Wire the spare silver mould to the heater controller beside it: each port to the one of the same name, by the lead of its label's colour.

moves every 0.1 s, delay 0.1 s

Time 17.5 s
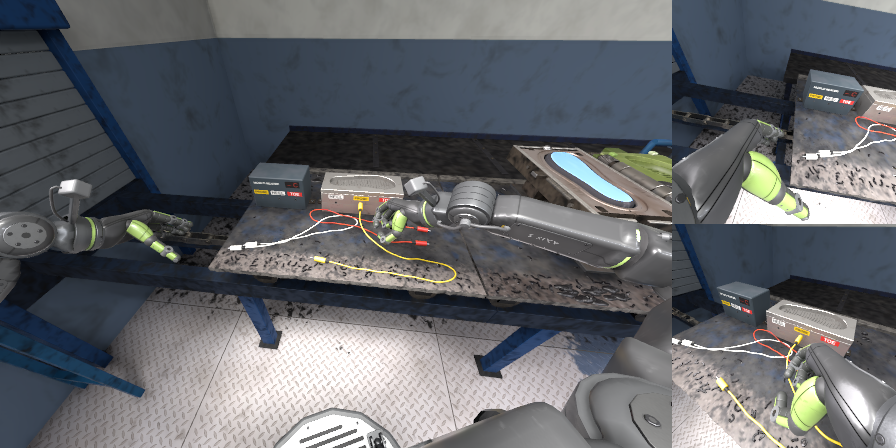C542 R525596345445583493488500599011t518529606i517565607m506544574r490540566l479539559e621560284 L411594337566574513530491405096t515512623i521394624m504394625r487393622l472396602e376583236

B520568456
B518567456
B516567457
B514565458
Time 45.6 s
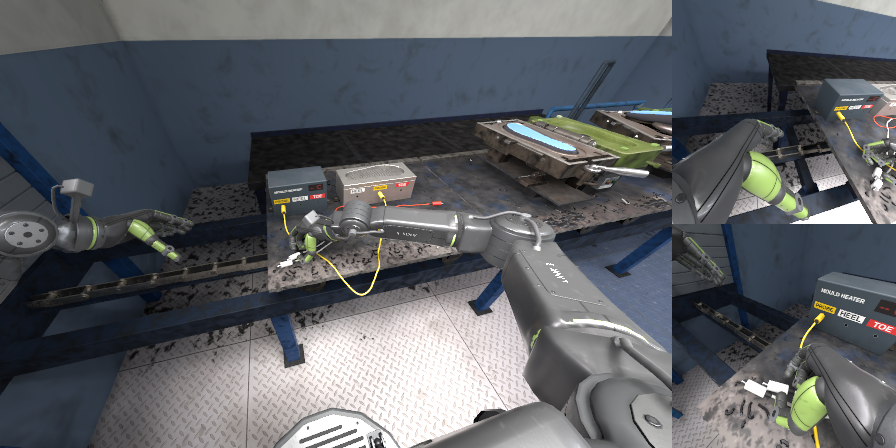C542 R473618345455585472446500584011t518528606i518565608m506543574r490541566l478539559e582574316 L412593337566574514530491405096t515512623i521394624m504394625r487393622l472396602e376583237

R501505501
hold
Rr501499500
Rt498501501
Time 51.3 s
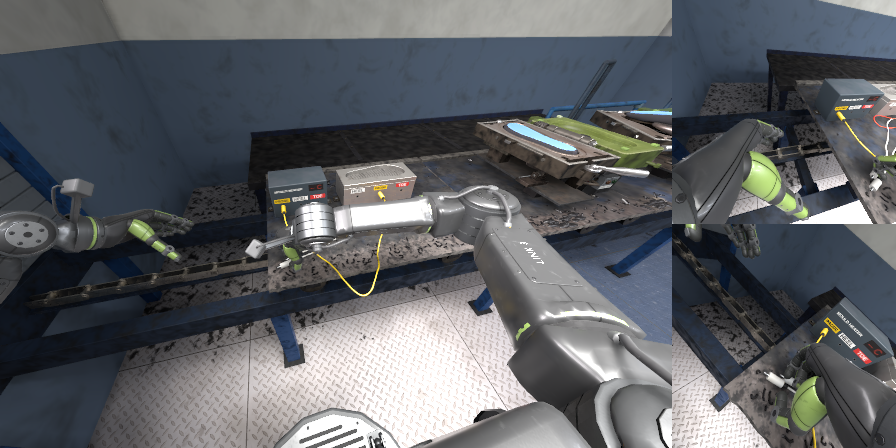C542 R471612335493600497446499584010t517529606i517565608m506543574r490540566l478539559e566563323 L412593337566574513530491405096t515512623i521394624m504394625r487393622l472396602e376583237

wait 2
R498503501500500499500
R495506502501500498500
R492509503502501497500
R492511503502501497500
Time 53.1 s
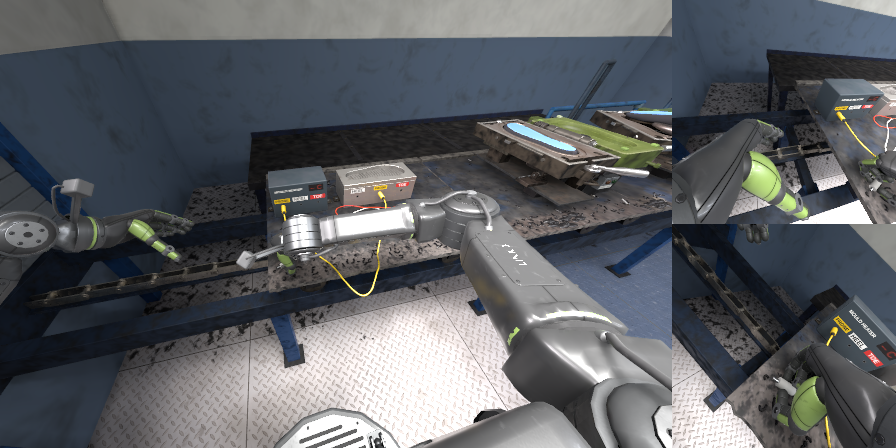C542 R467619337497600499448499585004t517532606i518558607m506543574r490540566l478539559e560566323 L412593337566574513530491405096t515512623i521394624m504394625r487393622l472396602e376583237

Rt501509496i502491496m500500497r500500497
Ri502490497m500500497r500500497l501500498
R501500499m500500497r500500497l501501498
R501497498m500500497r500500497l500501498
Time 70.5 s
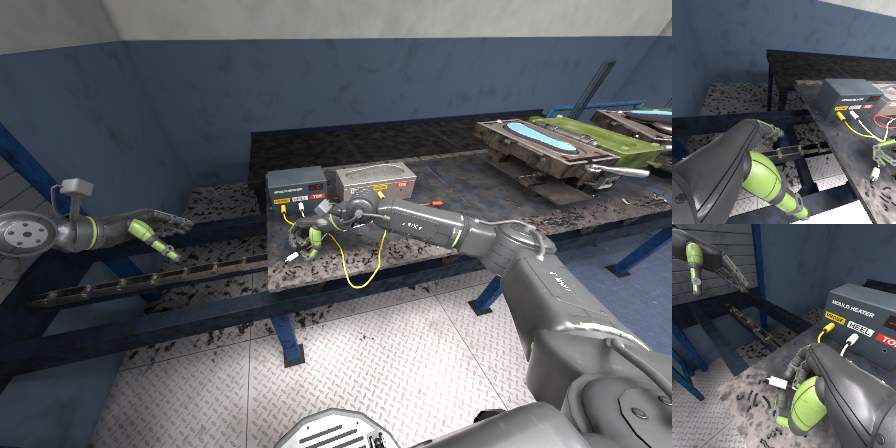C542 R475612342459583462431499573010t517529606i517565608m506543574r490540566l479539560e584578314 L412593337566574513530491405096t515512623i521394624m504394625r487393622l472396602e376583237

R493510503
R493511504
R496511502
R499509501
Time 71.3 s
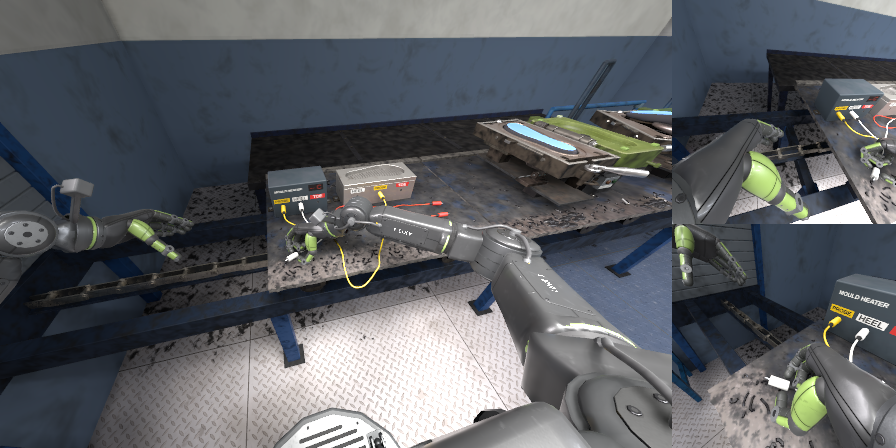C542 R472618344458583462432498573010t517529606i518564608m506543574r490540566l479539560e580581315 L412593337566574514530491405096t515512623i521394624m504394625r487393622l472396602e376583237

Ri500495500
Ri500495500
Rt500498500i500499499
Rt500503498i501495497m500500499r500500499l500501499
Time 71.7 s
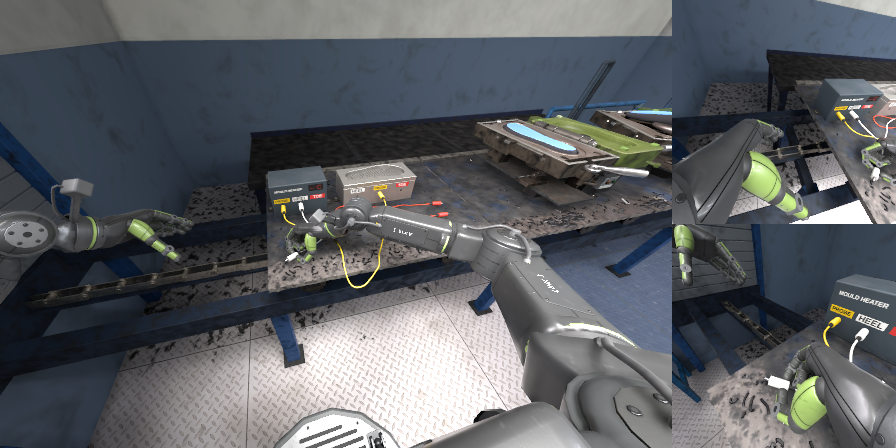C542 R472618344458583463432498573003t518533606i518559608m506543574r490540566l479539560e580581315 L412593337566574514530491405096t515512623i521394624m504394625r487393622l472396602e376583237

Rt501508496i502491495m500500497r500500497l500500497
Rt501511495i502489494l501500497
R501502499m500500497r500500497l501500497
R502499499498501500500t501510496i502490495m500500497r500500497l501501497
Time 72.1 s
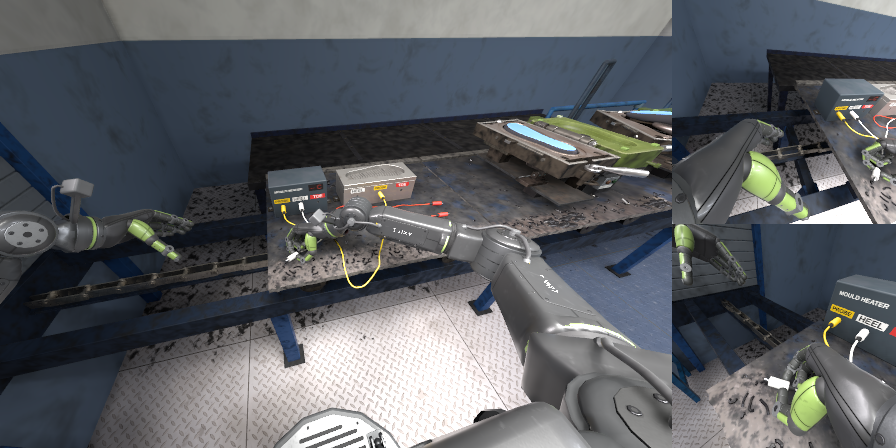C542 R472618344458583463431498573002t518534605i519557607m506543572r490540564l479539558e580581315 L412593337566574513530491405096t515512623i521394624m504394625r487393622l472396602e376583237

R502495500498502500500i502490495m500500497r500500497
R503490501498504501500t500508496i501491496m500500497r500500497l500500498
R506487503497509501500t500505498i499494498m500500497r500500497l500500498
R509487506496514500500t500504498i500495498m500500497l500500498
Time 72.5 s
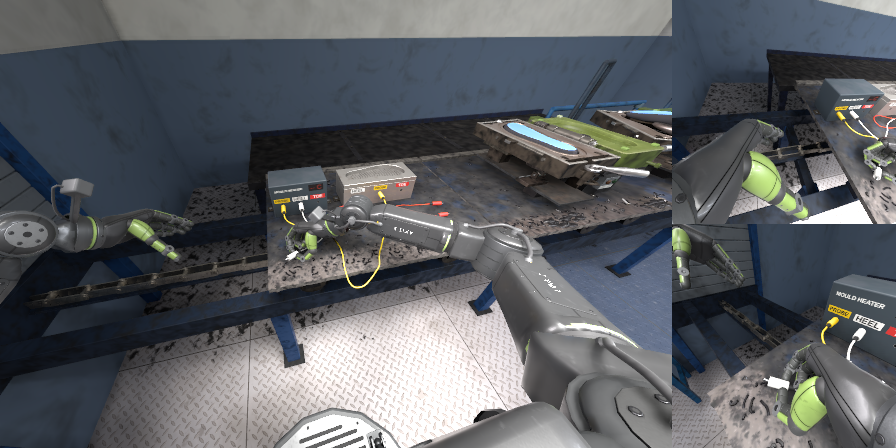C542 R472617344458583462433499574001t518534606i520557607m506543568r490540561l479540555e581580315 L412593337566574513530491405096t515512623i521394624m504394625r487393622l472396602e376583237

R512490509495519500500i501495497m500500497r500501497l500501498
R513493510494523500500
R515495510493525500500m500501498l500501499
R515495510493526500500
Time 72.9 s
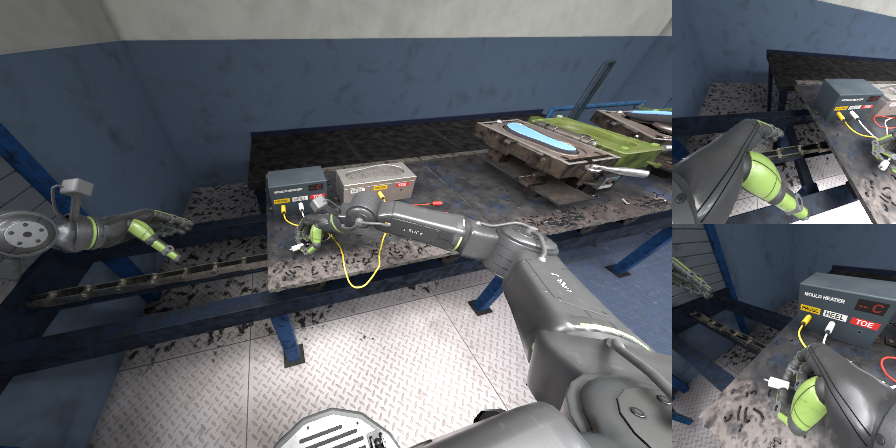C542 R476612347448580469456506590002t518534606i518558608m506544564r490541557l479541552e585578313 L412593337566574513530491405096t515512623i521394624m504394625r487393622l472396602e376583237

R514495510493526500500t500503498i501494497m500501499r499501499l500501499
R513495510493525500500t500504498
R514496509493525500500t500503498r499502499
R514496509493525500500
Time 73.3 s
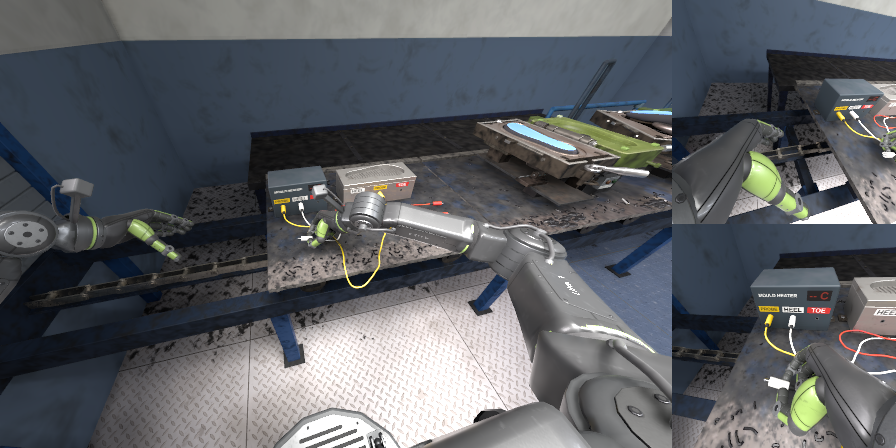C542 R482610352439577483493516598002t518534606i518558608m506545563r490542556l478542551e587579312 L412593337566574513530491405096t515512623i521394624m504394625r487393622l472396602e376583237

R513495510492526500500
R512495509493525500500
R512496508494522499500t500504498
R510496507495519499500t500503499
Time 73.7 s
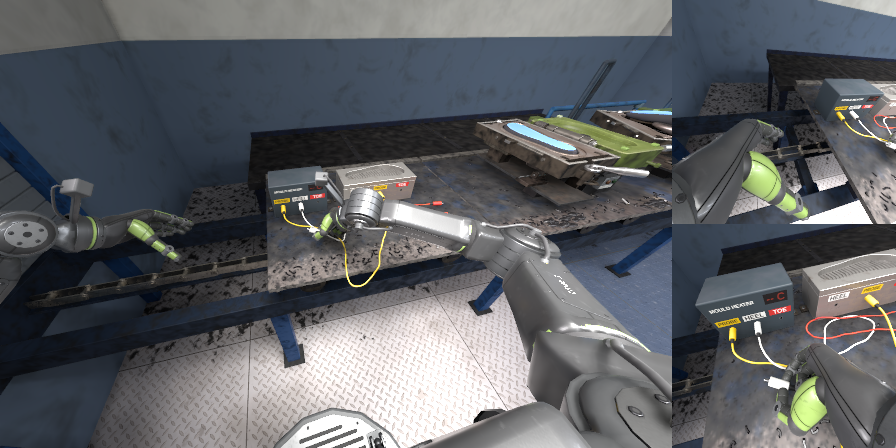C542 R487608356435576497525526593002t518534606i518558608m506545563r490543556l478542551e585579313 L412593337566574513530491405096t515512623i521394624m504394625r487393622l472396602e376583237

R508497506496514500500
R505498503497509500500
hold
R501499501500501500500
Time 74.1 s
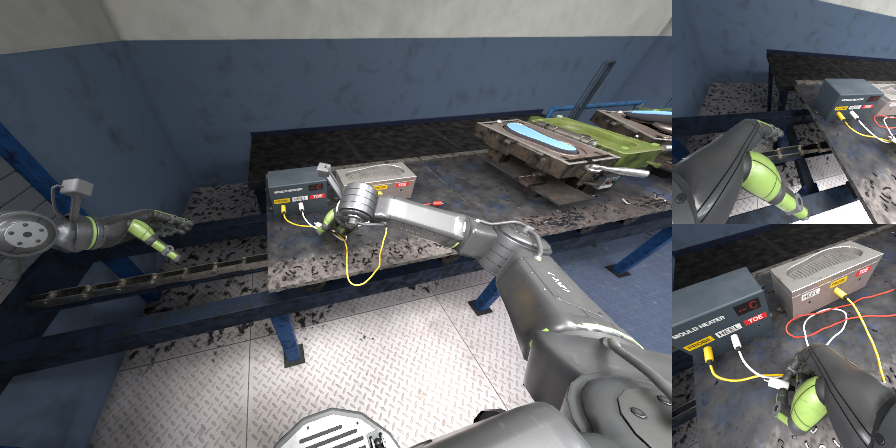C542 R491607360436577508549532581002t518534606i518557608m506545563r490543556l478542551e582578315 L412593337566574513530491405096t515512623i521394624m504394625r487393622l472396602e376583237

R501500501
hold
hold
R505500504499503500500
R511501509498508500500
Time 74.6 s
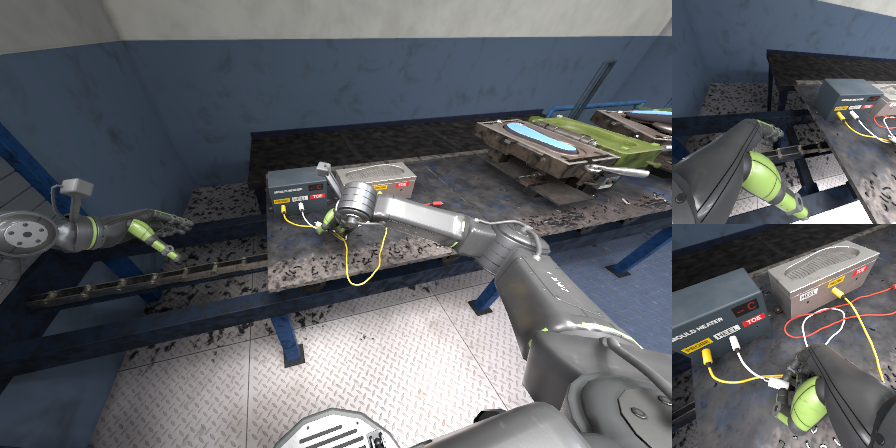C542 R491607360437577509549532581002t517534606i518557608m506545563r490543556l478542551e581578315 L412593337566574513530491405096t515512623i521394624m504394625r487393622l472396602e376583237

R519501517496514500500
R526501523495519499500
R530501527494522499500
R530502527494522500500
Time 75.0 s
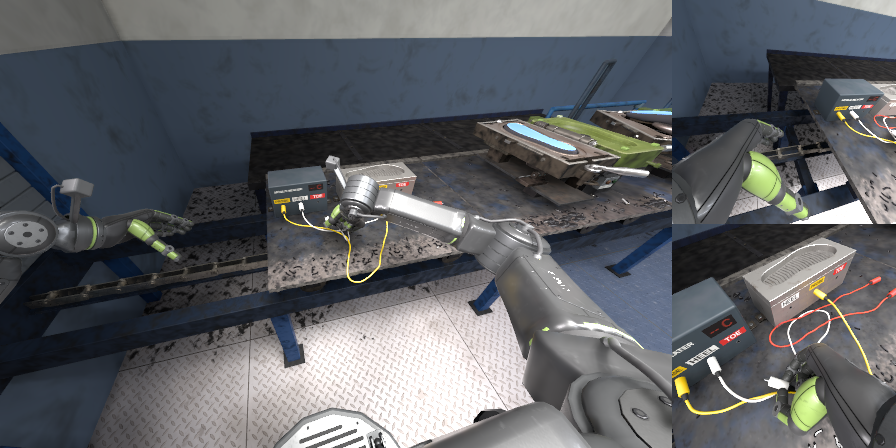C542 R498608367440578517564536568002t518534606i518557608m506545563r490543556l478542551e581577315 L412593337566574513530491405096t515512623i521394624m504394625r487393622l472396602e376583237

R530502528494523500500
R530502529494523499500
R529502528494522499500
R526501526495521500500
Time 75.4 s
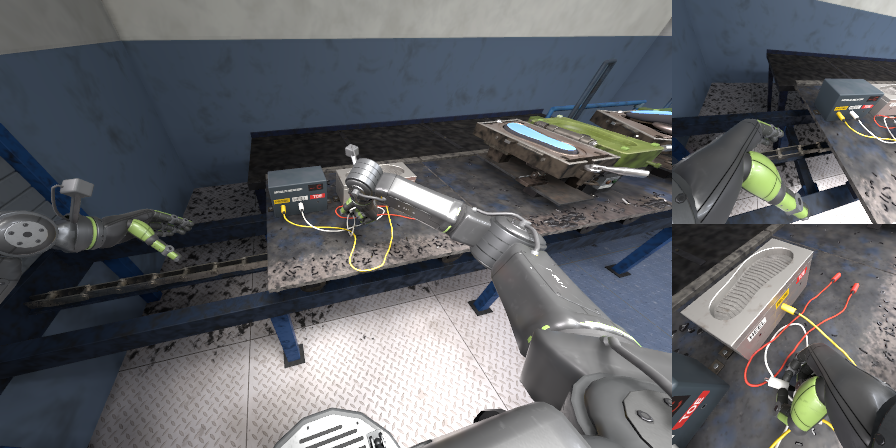C542 R511609380448580528583540538002t518534606i518557608m506545563r490543556l478542551e579576317 L412593337566574513530491405096t515512623i521394624m504394625r487393622l472396602e376583237

R519501521496515500500t499504498
R511501515498509500500
R505500510
R502500505500502499500
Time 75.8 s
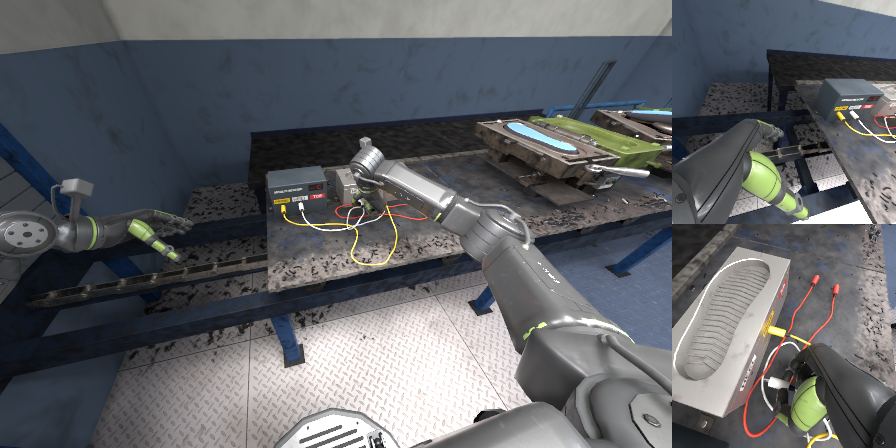C542 R520610390455583534589542515002t517534606i518557608m506545563r490543556l478542551e574574319 L412593337566574513530491405096t515512623i521394624m504394625r487393622l472396602e376583237

hold
R500500500500500500500
hold
hold
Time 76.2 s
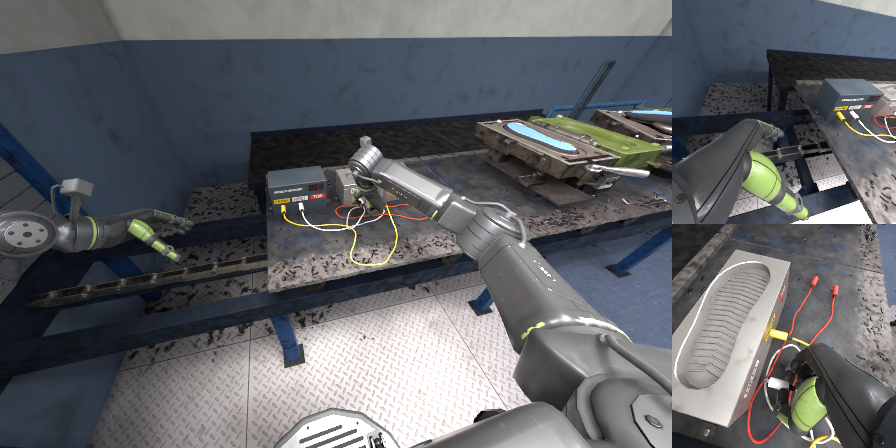C542 R520610391456583535590542514002t517534606i518557608m506545563r490543556l478542551e573573319 L412593337566574513530491405096t515512623i521394624m504394625r487393622l472396602e376583237

R501500500
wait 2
R500500503501500500500
R498500507502501501500
R498499507
R499499506
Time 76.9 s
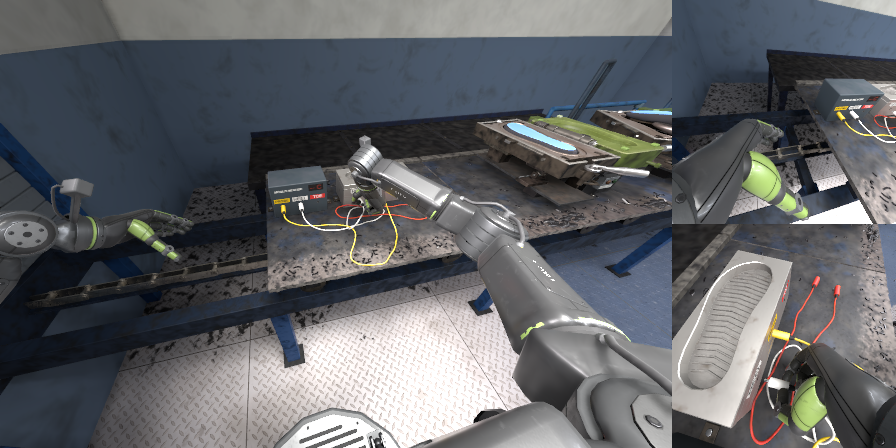C542 R520610392456583536590542514002t517534606i518557608m506545563r490543556l478542551e572573319 L412593337566574513530491405096t515512623i521394624m504394625r487393622l472396602e376583237

R500499505
R500500504
R500499504
R500499504
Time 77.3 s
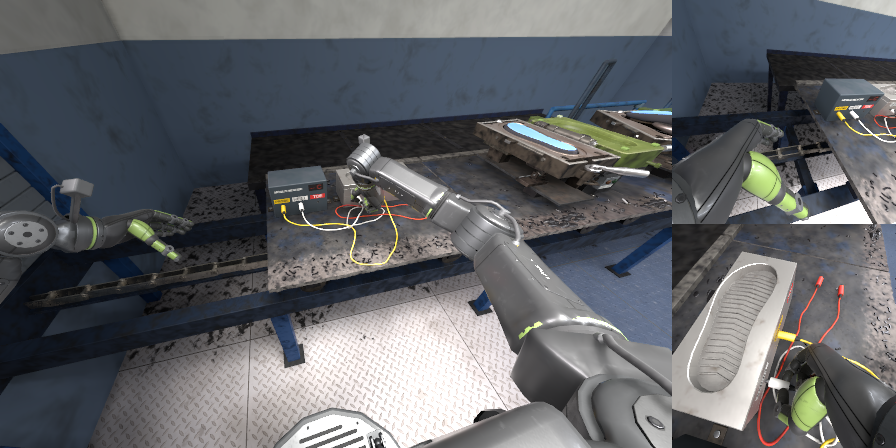C542 R519610395456582536590542514002t517534606i518557608m506545563r490543556l478542551e570573320 L412593337566574513530491405096t515512623i521394624m504394625r487393622l472396602e376583237

Ri502493496
Rt501505497i502492495
Rt502506497i502491495
Rt501508496i501490494
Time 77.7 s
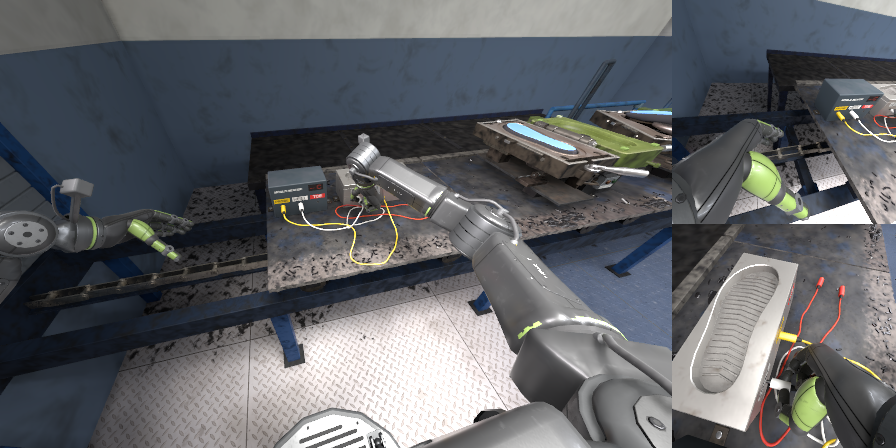C542 R519610396456582537590542514002t515534606i519557608m506545563r490543556l478542551e569572320 L412593337566574514530491405096t515512623i521394624m504394625r487393622l472396602e376583237

Rt502508496i501489494
R500500501t502509496
Rt503512494i503486492
Rt504519489i505480486m500500501r500500501l500500501
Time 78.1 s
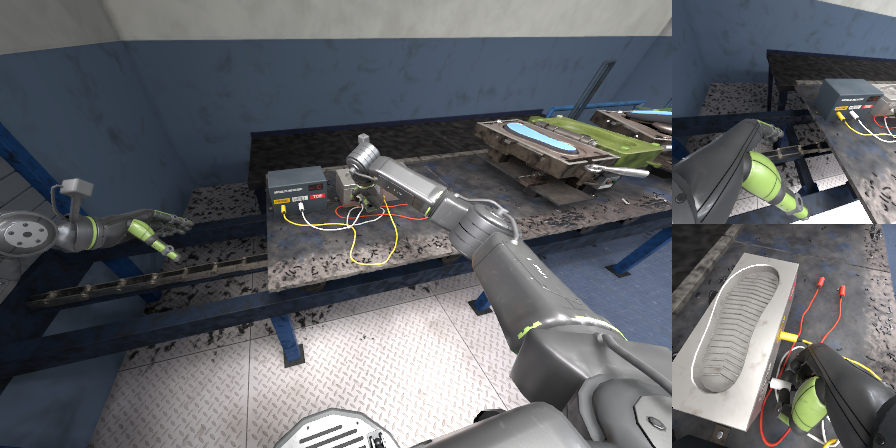C542 R519610396456582537590542514002t515534606i518557608m506545563r490543556l478542551e569572320 L412593337566574513530491405096t515512623i521394624m504394625r487393622l472396602e376583237

R500501502t504523485i505478482
R499501504t505524485i506476482m500501500
R499500505m500500499r500500499l500500499
R499500505
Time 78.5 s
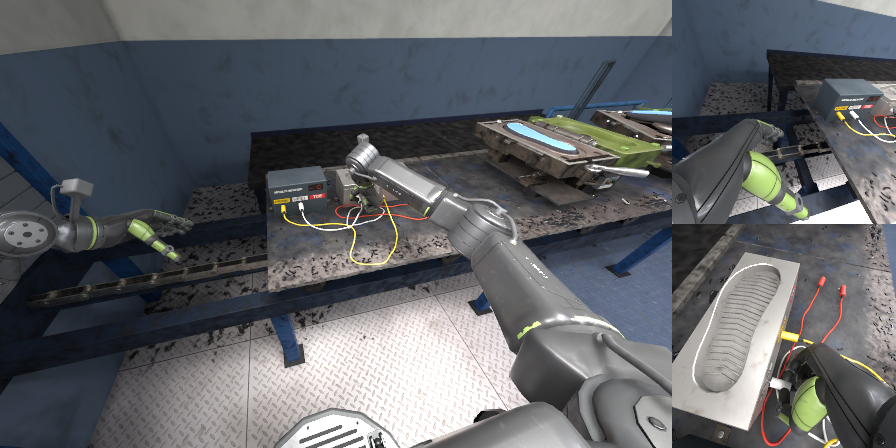C542 R518610396456582537590542514001t515535606i519557608m506545564r490543557l478542552e569572321 L412593337566574514530491405096t515512623i521394624m504394625r487393622l472396602e376583237

R498500506i506476481
R498500506
hold
hold
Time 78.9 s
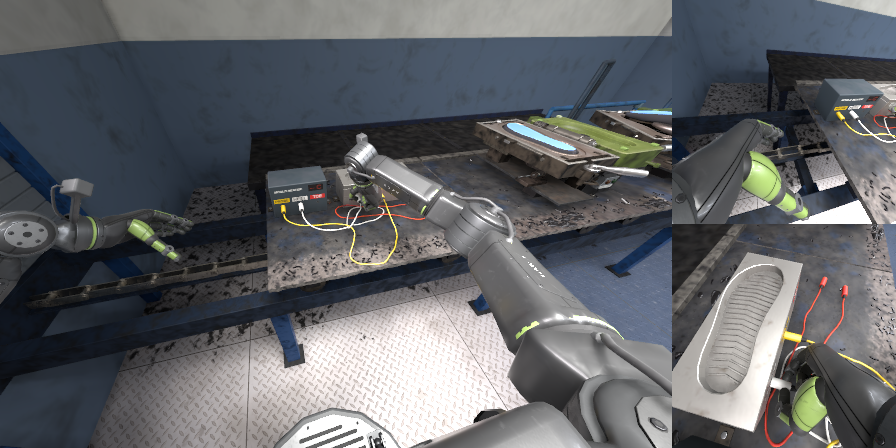C542 R518610398456582536590542514001t515535606i518557608m506545563r490543556l478542551e567572321 L412593337566574514530491405096t515512623i521394624m504394625r487393622l472396602e376583237

R499500504
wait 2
Lm500501500
Li498500500m500515500r500508501l500501501
Li496500500m500547485r500538496l502520507
Li495500500m501555465r502563471l505552499
